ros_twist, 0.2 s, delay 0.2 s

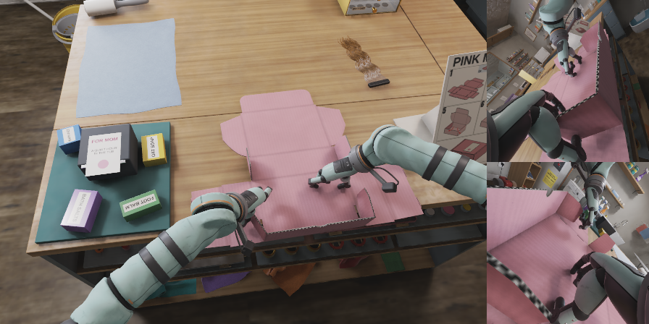R 589 -61 861, 1 0 -100, 13 99 0, 30, tips 13 10 91, 13 69 91, 5 37 63. L 541 129 883, 9 -10 -99, -68 72 -14, 30, tips 13 -10 91, 13 -69 91, 5 -37 63. Base. Camera 223 208 1606, 53 -8 -84, -13 -99 1

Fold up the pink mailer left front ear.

right_twist: {linear: {x: 0.000, y: 0.000, z: 0.000}, angular: {x: 0.00, y: 0.00, z: 0.00}}
right_gripper: {position: 0.036}
right_thumb: {thumb_x: 0.000, thumb_y: 0.000, thumb_z: 0.000}
right_index: {index_x: 0.000, index_y: 0.007, index_z: -0.004}
right_middle: {middle_x: 0.000, middle_y: 0.000, middle_z: 0.000}
left_twist: {linear: {x: -0.003, y: -0.072, z: -0.002}, angular: {x: 0.01, y: 0.01, z: -0.37}}
left_gripper: {position: 0.030}
left_thumb: {thumb_x: 0.000, thumb_y: 0.000, thumb_z: 0.000}
left_index: {index_x: 0.000, index_y: 0.000, index_z: 0.000}
left_middle: {middle_x: 0.000, middle_y: 0.000, middle_z: 0.000}
cmd_vel: {linear: {x: 0.000, y: 0.000}, angular: {z: 0.00}}
